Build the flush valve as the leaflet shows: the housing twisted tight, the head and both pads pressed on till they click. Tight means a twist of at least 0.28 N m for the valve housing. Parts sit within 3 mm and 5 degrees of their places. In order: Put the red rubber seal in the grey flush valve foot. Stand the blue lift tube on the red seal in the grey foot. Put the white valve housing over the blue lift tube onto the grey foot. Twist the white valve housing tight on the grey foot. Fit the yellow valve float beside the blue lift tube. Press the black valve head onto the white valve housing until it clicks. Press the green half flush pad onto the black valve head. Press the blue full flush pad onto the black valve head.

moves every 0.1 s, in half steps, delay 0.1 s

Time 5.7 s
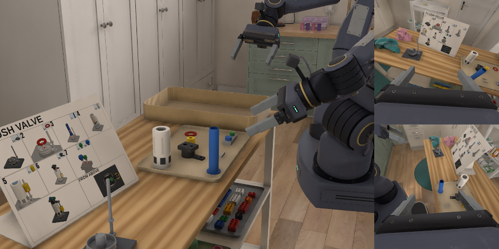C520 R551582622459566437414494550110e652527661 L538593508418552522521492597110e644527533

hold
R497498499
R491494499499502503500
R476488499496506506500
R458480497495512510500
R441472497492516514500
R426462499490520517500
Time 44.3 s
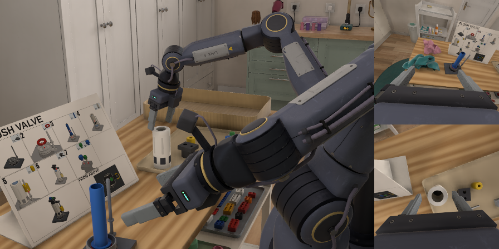C520 R478632604478596517560500580078e566554586 L484593417423552537539492592110e593528422

R504538499e497520514
R502532499e497516510
R499524498500500500500e495510504
R499514498
hold
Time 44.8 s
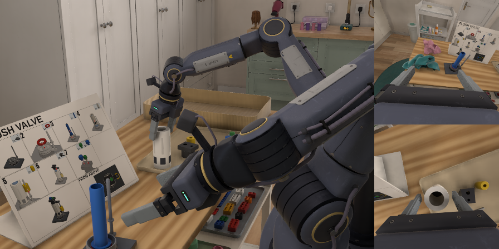C520 R479640605478596517560500580078e565557588 L483593417423552537539492592110e593528422

hold
hold
R499498498500500500468
hold
hold
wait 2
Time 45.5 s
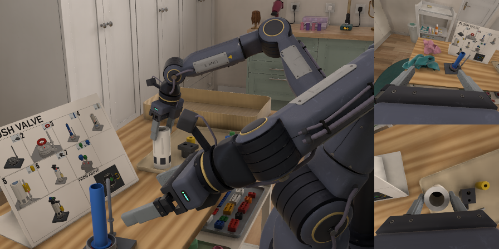C520 R479639605478596517560500580057e565557588 L483593417423552537539492592110e593528422

hold
R501492497
R501478497
R499464498
R499454498
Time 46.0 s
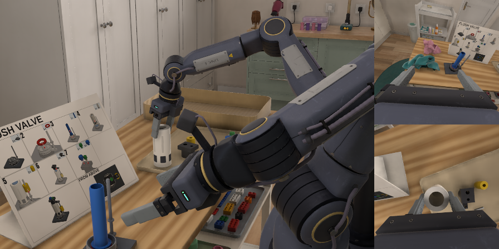C520 R479636605478596517560500580057e566556587 L483593417423552537539492592110e593528422

R499454498
R499462498
R499478498
R499490498
hold
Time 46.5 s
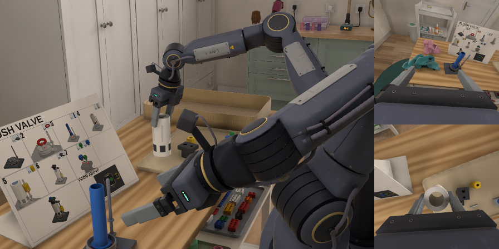C520 R479628604478596516560500580057e567553586 L484593417423552537539492592110e593528422

hold
hold
R495492483500496500500
R492486464500492500500
R486476443500486500500
R485470429500482500500
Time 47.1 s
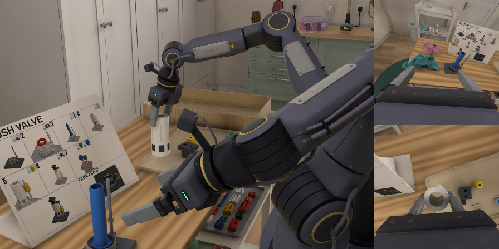C520 R477626598477596515556500583057e566552584 L483593417423552537539492592110e593528422

R480464411500478500500
R478462401500476500500
R476458396500474500500
R475458394500472500500
R476458396500472500500
